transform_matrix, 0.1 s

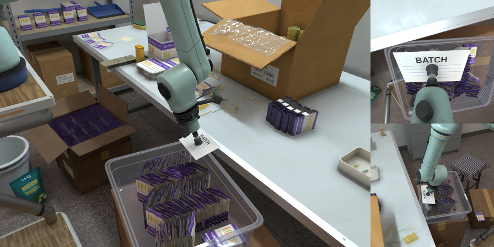R 685 -389 786, 25 -19 -95, -3 -98 19, 0. Camera 233 -960 1328, 48 68 -55, 82 -58 0
matrix: 0.967 -0.033 0.254 0.685 0.017 -0.981 -0.193 -0.389 0.255 0.190 -0.948 0.786; gripper: 0.000

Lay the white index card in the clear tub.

matrix: 0.979 -0.041 0.198 0.645 -0.005 -0.984 -0.175 -0.410 0.202 0.171 -0.964 0.771
